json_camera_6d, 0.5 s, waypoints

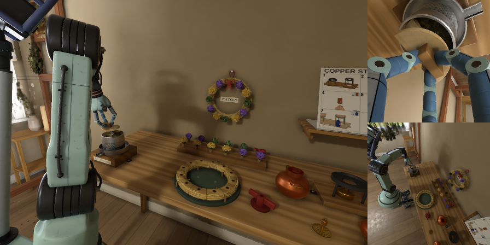R -385 3 833, 9 84 53, -99 15 -8, 20, tips 0 -18 147, 14 8 145, -16 11 147. Base. Camera 456, 3 -96 -28
{"arm": {"position": [-0.385, 0.003, 0.833], "rotation": [0.145, 0.517, -0.844, -0.986, 0.151, -0.077], "gripper": 0.020, "thumb": [0.000, -0.018, 0.147], "index": [0.014, 0.008, 0.145], "middle": [-0.016, 0.011, 0.147]}, "base": [0.000, 0.000, 0.000]}

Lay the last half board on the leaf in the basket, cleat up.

{"arm": {"position": [-0.387, 0.015, 0.835], "rotation": [0.142, 0.517, -0.844, -0.986, 0.147, -0.076], "gripper": 0.005, "thumb": [0.000, -0.014, 0.146], "index": [0.001, 0.001, 0.138], "middle": [-0.006, 0.013, 0.143]}, "base": [0.000, 0.000, 0.000]}
